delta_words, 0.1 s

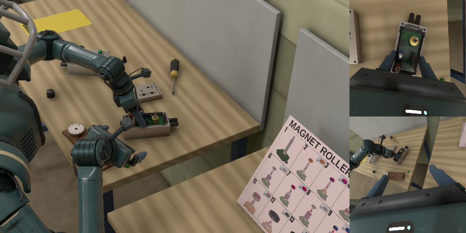R -111 981 1109, 28 55 79, 82 29 -49, 110. L -87 1183 1467, 40 92 6, 17 -1 -99, 61. Base. Camera 1247, 1 63 78, 100 -2 0

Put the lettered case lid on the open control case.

R right 0 L up 2 tipaway 0 B500500500
